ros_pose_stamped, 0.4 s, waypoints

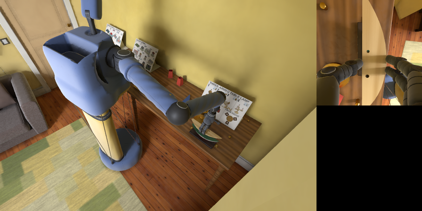R 279 -891 944, -3 0 -100, -98 20 3, 53, tips 0 -26 176, 15 48 178, -15 50 178. Base. Camera -588 -1023 2082, 55 39 -74, 58 -82 0
pose: {position: {x: 0.2791, y: -0.8910, z: 0.9438}, orientation: {x: 0.632, y: -0.775, z: -0.009, w: 0.010}}
gripper: {position: 0.0528}
thumb: {thumb_x: 0.0000, thumb_y: -0.0262, thumb_z: 0.1765}
index: {index_x: 0.0152, index_y: 0.0479, index_z: 0.1780}
middle: {middle_x: -0.0152, middle_y: 0.0503, middle_z: 0.1780}
base: {forward: 0.0000, left: 0.0000, turn_left: 0.000}

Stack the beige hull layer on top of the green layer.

pose: {position: {x: 0.2779, y: -0.8920, z: 0.9386}, orientation: {x: 0.632, y: -0.775, z: -0.010, w: 0.010}}
gripper: {position: 0.0381}
thumb: {thumb_x: 0.0000, thumb_y: -0.0120, thumb_z: 0.1720}
index: {index_x: 0.0152, index_y: 0.0327, index_z: 0.1762}
middle: {middle_x: -0.0152, middle_y: 0.0402, middle_z: 0.1771}
